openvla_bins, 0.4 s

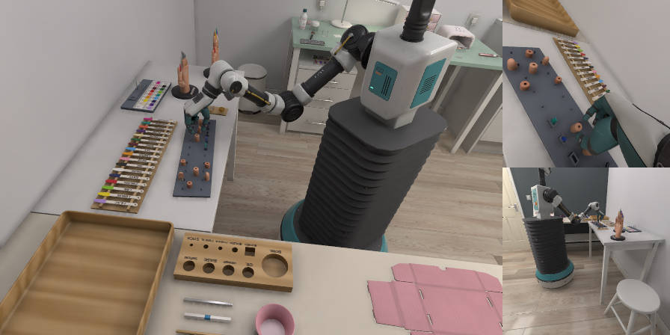R -198 -139 1147, -8 74 67, -89 26 -39, 15, tips 15 25 124, 16 67 126, 7 44 74, -10 40 66, -21 39 59. Base. Camera 1516, 8 -74 -66

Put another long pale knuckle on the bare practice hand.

125 138 137 127 129 130 37 128 130 128 128 126 128 128 128 128 128 128 128 128 128 128 128 128 128
